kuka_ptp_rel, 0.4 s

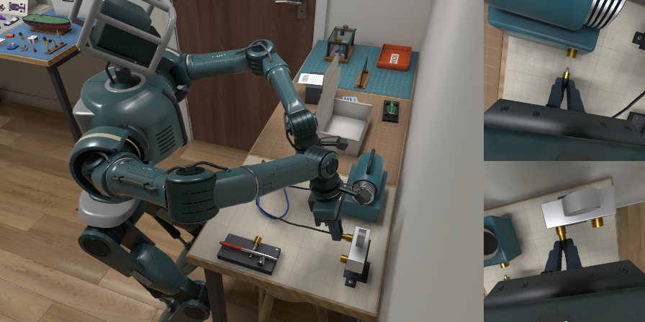R joints 116 35 -123 88 -83 68 63, 568 -221 928, 27 -9 -96, -25 -97 2, 11. L joints 101 5 -103 77 -90 72 59, 531 -50 905, 27 -7 -96, -24 -97 0, 11. Torso joints 316. Base. Camera 454 -866 1684, -12 76 -64, 99 13 -4

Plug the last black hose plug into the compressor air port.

R: PTP_REL {A1 0.09, A2 -0.03, A3 0.16, A4 -0.28, A5 0.20, A6 0.24, A7 -0.31}
R: GRIP(0.0)
L: GRIP(0.5)
